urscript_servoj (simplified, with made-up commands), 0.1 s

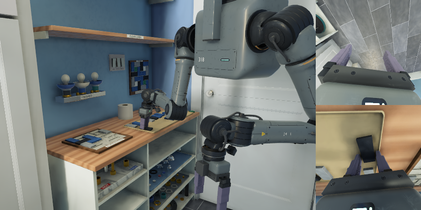R joints 11 -6 100 106 -49 -94 -2, 114 -607 26, 10 -11 -99, 77 64 0, 45. L joints -28 16 -16 131 12 -95 9, 267 218 55, 9 5 -99, 2 100 5, 94. Torso joints 535. Base. Camera 677 685 465, -45 -87 -21, -89 46 0
right: servoj([0.1964, -0.0965, 1.7510, 1.8446, -0.8489, -1.6484, -0.0391])
right: rq_move(133)
left: servoj([-0.4973, 0.2740, -0.2826, 2.2794, 0.2048, -1.6618, 0.1574])
left: rq_move(0)
set_torso([0.535])
set_base([0.000, 0.000, 0.0000])

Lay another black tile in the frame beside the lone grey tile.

right: servoj([0.1950, -0.0965, 1.7503, 1.8435, -0.8487, -1.6470, -0.0384])
right: rq_move(242)
